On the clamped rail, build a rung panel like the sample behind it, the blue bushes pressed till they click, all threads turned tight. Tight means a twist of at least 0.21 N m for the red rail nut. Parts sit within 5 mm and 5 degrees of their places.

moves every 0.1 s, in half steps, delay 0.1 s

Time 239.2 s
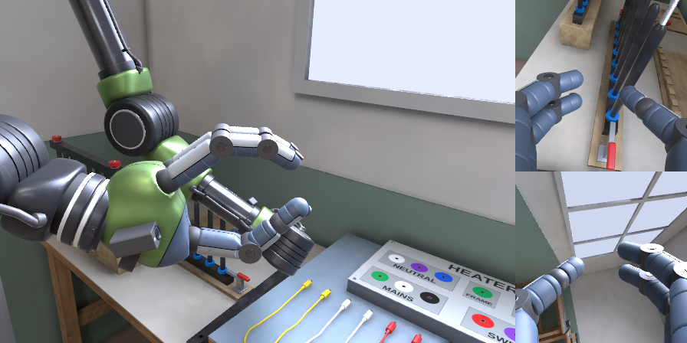C520 R507529321597475507475403498030t500476646i512523647m488523647e363521311 L488612441429543555557490582032t500525645i512476646m488476647e450539416

L506534458484470467500
L509532455483470469500
L512528453483470469500
L514526452483468469500
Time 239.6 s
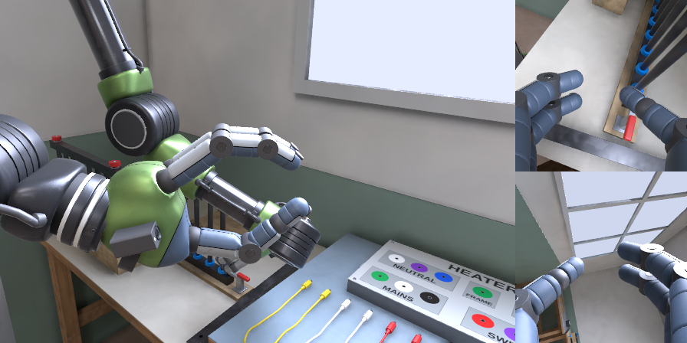C520 R507529321597475507475403498030t500476646i512523647m488523647e363521311 L489619433431563537539489591032t500525645i512476646m488476647e451539416

L515524450485466469500
L518520449486466472500
L520516448486464474500
L524514449486464474500
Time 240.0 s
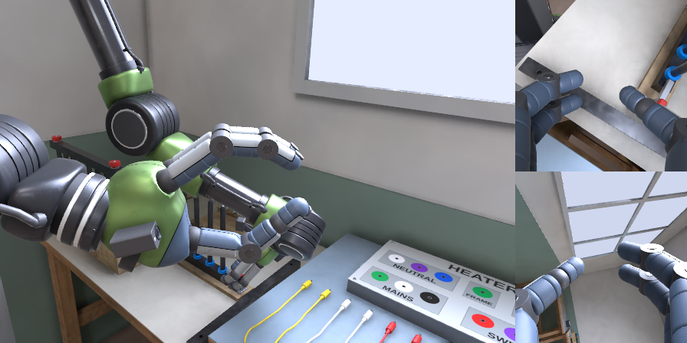C520 R507529321597475507475403498030t500476646i512523647m488523647e363521311 L492624423439578517518493598032t500525645i512476646m488476647e451539416

L524512449486462474500
L528508448485462476500
L528504448486462478500
L531500447486460478500
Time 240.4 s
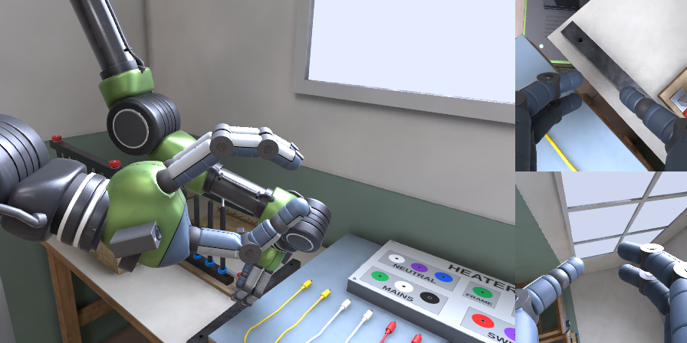C520 R507529321597475507475403498030t500476646i512523647m488523647e363521311 L497627413451587497494500600032t500525645i512476646m488476647e451539417

L531496447488460479500
L532494450488458481500
L534490450487458483500
L533488452486458485500
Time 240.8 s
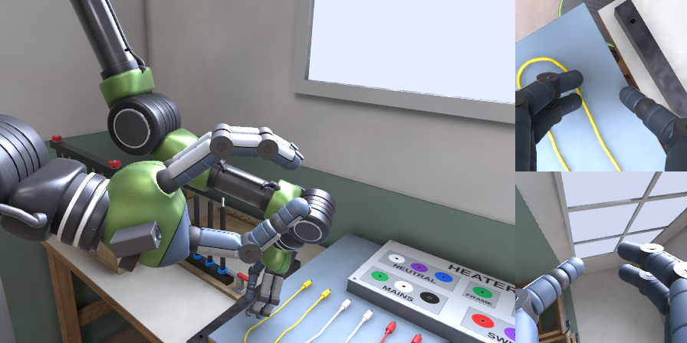C520 R507529321597475507475403498030t500476646i512523647m488523647e363521311 L504627403466592480470510595032t500525645i512476646m488476647e451539417

L535484453487458487500
L535482455487456489500
L535478455486456491500
L534476457486456491500
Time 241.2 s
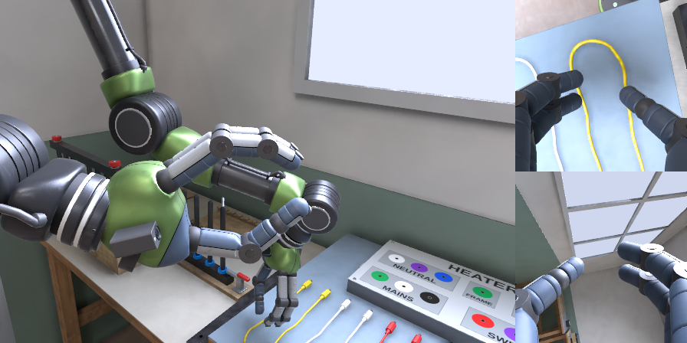C520 R507529321597475507475403498030t500476646i512523647m488523647e363521311 L511624394481592465448521583032t500525645i512476646m488476647e452539417

L536472457487456494500
L535470459487456495500
L535466461486456497500
L532466462485456499500
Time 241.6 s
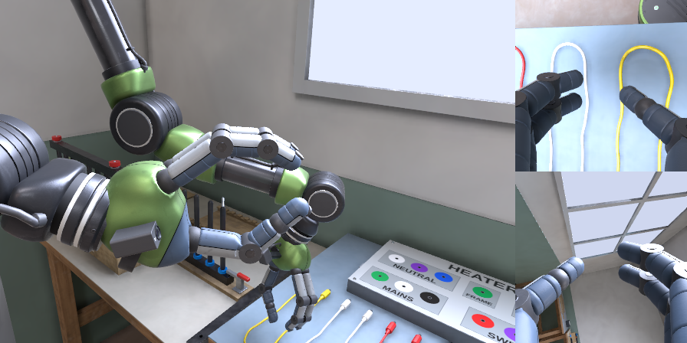C520 R507529321597475507475403498030t500476646i512523647m488523647e363521311 L518620386496589455428529563032t500525645i512476646m488476647e452539418

L531464466487456502500
L529464470486456504500
L528464474485456506500
L525468481487456506500
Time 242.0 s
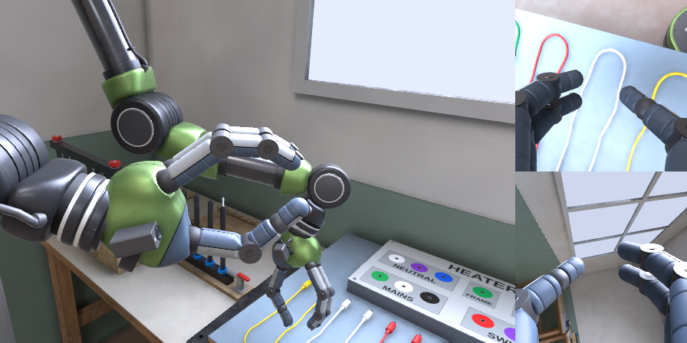C520 R507529321597475507475403498030t500476646i512523647m488523647e363521311 L524613379510585449414533539032t500525645i512476646m488476647e452539418

L522470486489456509500
L515480493492466506500
L507488498
L500496500497494501500
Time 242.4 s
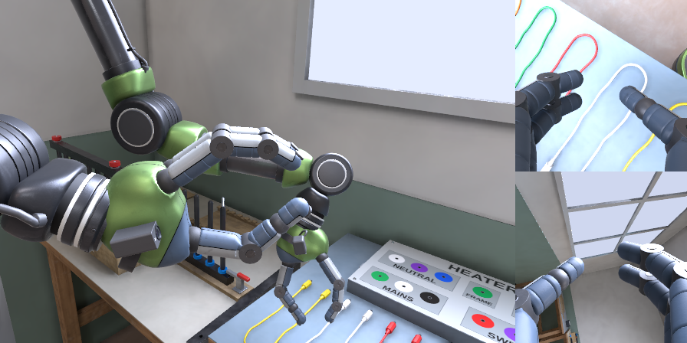C520 R507529321597475507475403498030t500476646i512523647m488523647e363521311 L529608376520582447406530512032t500525645i512476646m488476647e451539419

hold
hold
L506494502497484503500
L511488504494470506500
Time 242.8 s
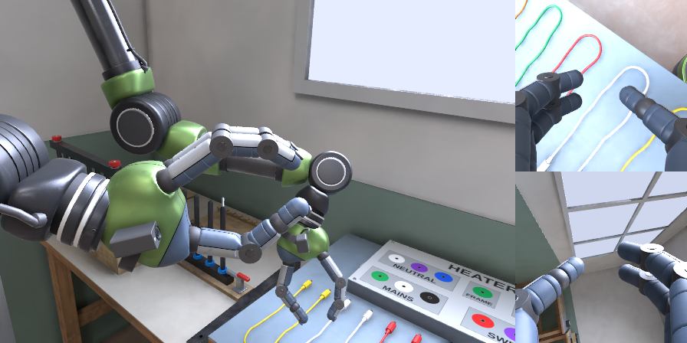C520 R507529321597475507475403498030t500476646i512523647m488523647e363521311 L529608376520582447405530509032t500525645i512476646m488476647e451539419

L512486508492458510500
L508488513494456511500
L506494519494456511500
L504498525496456511500
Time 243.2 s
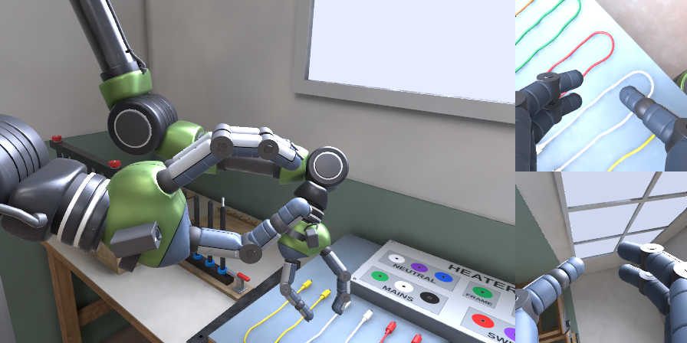C520 R507529321597475507475403498030t500476646i512523647m488523647e363521311 L531606378528581449404525487032t500525645i512476646m488476647e449540421

L502506530495456513500
L498510535495454513500
L495514539498454512500
L491518544498456512500
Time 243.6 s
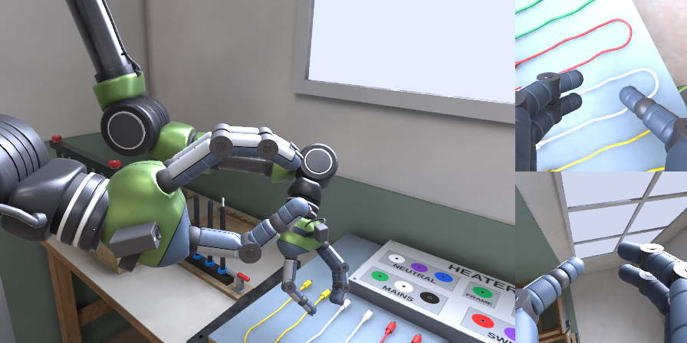C520 R507529321597475507475403498030t500476646i512523647m488523647e363521311 L533607383535583456410517460032t500525645i512476646m488476647e445542423

L488520547501456511500
L485524550501456511500
L482524551501456511500
L480524552500454513500
